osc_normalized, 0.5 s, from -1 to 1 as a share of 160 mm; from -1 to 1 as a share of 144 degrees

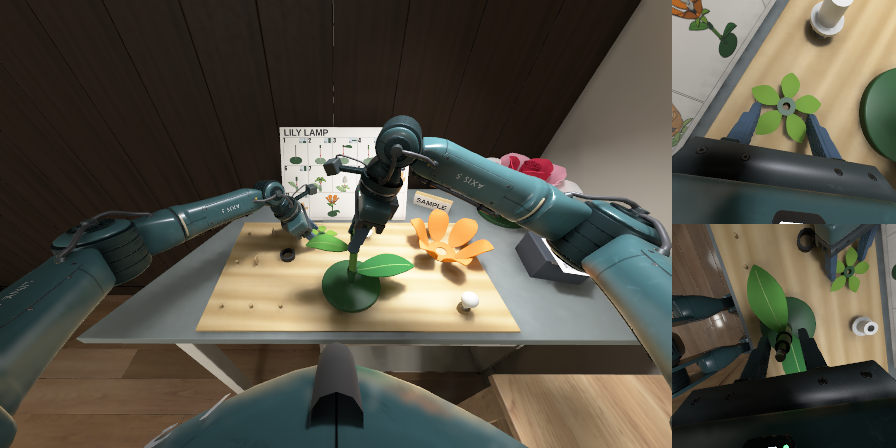R 438 -37 183, 1 26 -97, 100 -6 0, 40. L 603 61 27, 16 -50 -85, -95 -31 0, 62. Base. Head 0 42. Camera 113 0 514, 74 0 -67, 0 -100 0

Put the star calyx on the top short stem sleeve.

[0.052, -0.322, 0.271, 0.007, 0.000, -0.021, 0.00, -0.096, -0.075, 0.438, 0.000, -0.001, 0.003, -0.04, 0.000, 0.000, 0.000, 0.000, 0.000]
